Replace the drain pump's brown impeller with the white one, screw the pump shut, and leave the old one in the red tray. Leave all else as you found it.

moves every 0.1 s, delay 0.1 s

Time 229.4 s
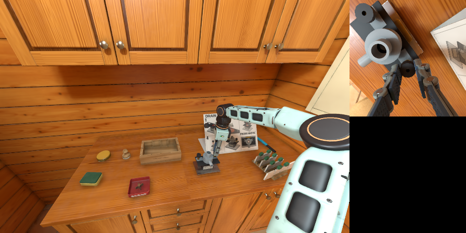C529 R564634385500600501546500589025e589542303

R500500500500554500500e486488500
R500500500500554500500
R500500500500553500500
R500500500500554500500
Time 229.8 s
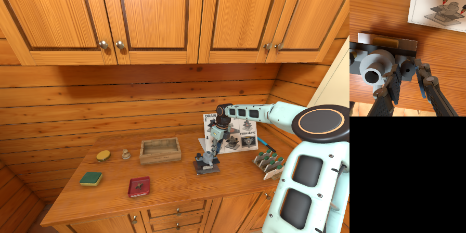C529 R564634385500600501596500528025e582536303

R500500500500553501500e487490500
R500500499500553501500
R500500499500554501500
R500500500500553501500e486493501
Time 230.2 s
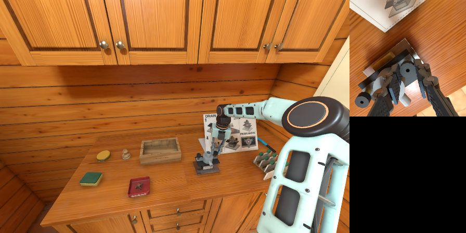C529 R564634385500600500592500460025e575532303

R500500500500554501500
R500500500500554500500
R500500500500553500500e487494500
R500500500501553500500
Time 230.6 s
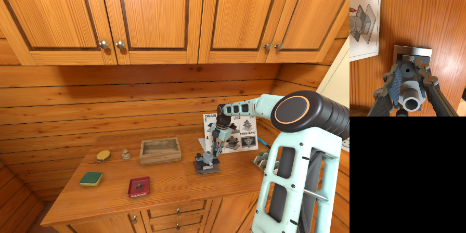C529 R564634385500600500525500403025e569529304

R500499500500553500500
R499499500500554500500
R499499500501553500500e488495500
R499499500500550500515
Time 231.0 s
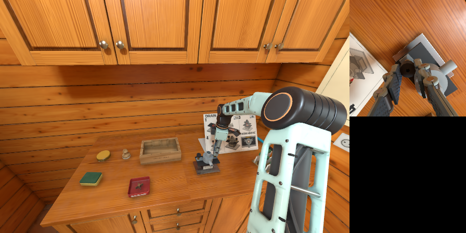C529 R564634385500600500449500414025e563527305

R500499500500532500508
R499499500501511500500
R500501500
R501501500500500500500
